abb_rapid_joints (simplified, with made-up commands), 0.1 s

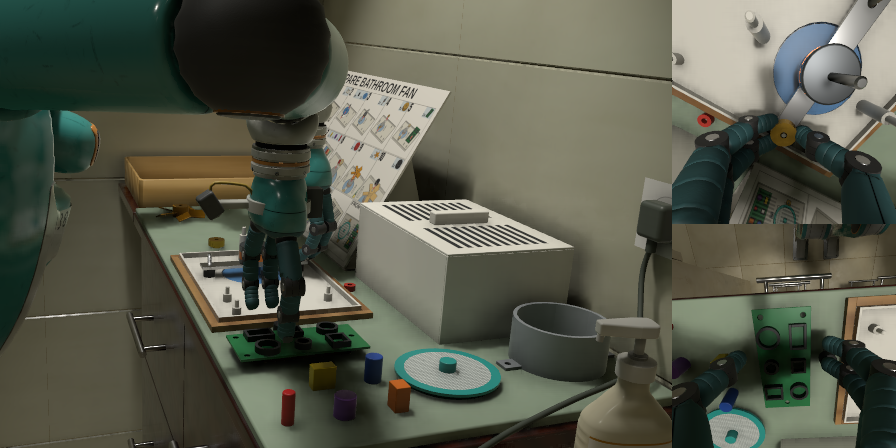R joints 89 81 -72 135 89 -80 -15, 355 -225 65, -1 0 -100, 0 100 0, 73, tips 0 -46 145, 12 45 147, -12 45 147. L joints 99 41 -74 98 -93 87 -162, 468 35 52, 0 0 -100, -50 87 0, 14, tips 0 18 145, 12 -14 147, -12 -13 147. Torso joints 436. Base. Camera 128 -963 362, 36 90 -25, 93 -35 6
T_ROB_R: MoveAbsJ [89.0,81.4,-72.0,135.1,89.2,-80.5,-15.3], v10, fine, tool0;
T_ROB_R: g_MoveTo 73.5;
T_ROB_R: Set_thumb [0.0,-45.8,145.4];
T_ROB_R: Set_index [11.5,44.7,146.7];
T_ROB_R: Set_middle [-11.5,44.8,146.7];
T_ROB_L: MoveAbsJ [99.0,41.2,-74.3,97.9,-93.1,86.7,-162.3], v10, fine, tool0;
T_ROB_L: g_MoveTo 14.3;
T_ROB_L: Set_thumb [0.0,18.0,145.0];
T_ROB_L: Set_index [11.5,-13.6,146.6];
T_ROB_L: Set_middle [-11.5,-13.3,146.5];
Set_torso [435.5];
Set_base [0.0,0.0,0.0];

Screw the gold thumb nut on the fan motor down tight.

T_ROB_R: g_MoveTo 74.1;
T_ROB_R: Set_thumb [0.0,-46.1,145.4];
T_ROB_R: Set_index [11.5,45.1,146.7];
T_ROB_R: Set_middle [-11.5,45.2,146.7];
T_ROB_L: MoveAbsJ [99.0,41.2,-74.2,97.9,-93.1,86.8,-160.8], v10, fine, tool0;
T_ROB_L: g_MoveTo 0.0;
T_ROB_L: Set_thumb [0.0,17.0,145.1];
T_ROB_L: Set_index [11.5,-12.6,146.6];
T_ROB_L: Set_middle [-11.5,-12.3,146.5];
